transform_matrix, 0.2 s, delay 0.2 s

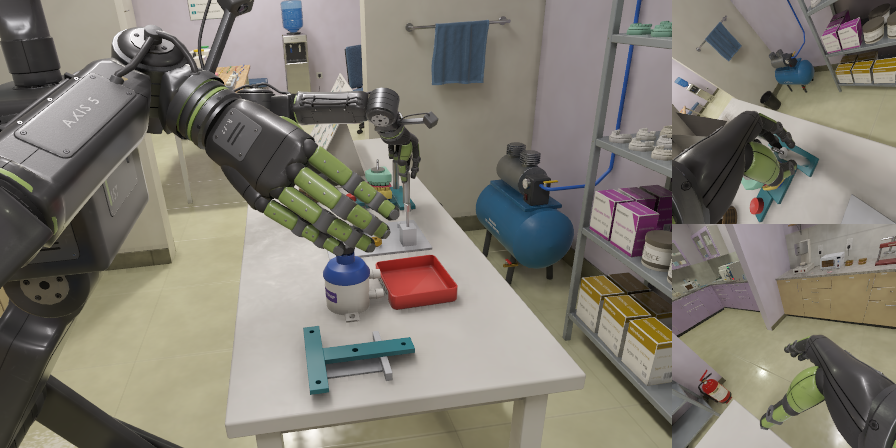R 418 -345 328, 73 18 -66, 24 -97 0, 96, tips 15 -12 123, 21 106 124, 4 106 125, -13 107 122, -28 104 102. L 652 369 91, 2 6 -100, -57 -82 -6, 17, tips 16 -29 124, 27 -59 125, 3 -64 125, -9 -39 66, -20 -38 59. Base. Camera 355 -784 497, 9 91 -41, 99 -13 -6
right matrix: 0.636 0.244 0.732 0.418 0.159 -0.970 0.185 -0.345 0.755 -0.001 -0.655 0.328; gripper: 0.096; thumb: 0.015 -0.012 0.123; index: 0.021 0.106 0.124; middle: 0.004 0.106 0.125; ring: -0.013 0.107 0.122; little: -0.028 0.104 0.102
left matrix: 0.820 -0.571 0.015 0.652 -0.571 -0.818 0.063 0.369 -0.024 -0.061 -0.998 0.091; gripper: 0.017; thumb: 0.016 -0.029 0.124; index: 0.027 -0.059 0.125; middle: 0.003 -0.064 0.125; ring: -0.009 -0.039 0.066; little: -0.020 -0.038 0.059
base: 0.000 0.000 0.000

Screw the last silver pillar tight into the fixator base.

right matrix: 0.635 0.244 0.733 0.418 0.159 -0.970 0.185 -0.345 0.756 -0.001 -0.655 0.328
left matrix: 0.820 -0.572 0.016 0.653 -0.571 -0.818 0.063 0.369 -0.023 -0.061 -0.998 0.092; gripper: 0.000; thumb: 0.016 -0.047 0.121; index: 0.020 -0.051 0.122; middle: 0.003 -0.050 0.122; little: -0.021 -0.038 0.059
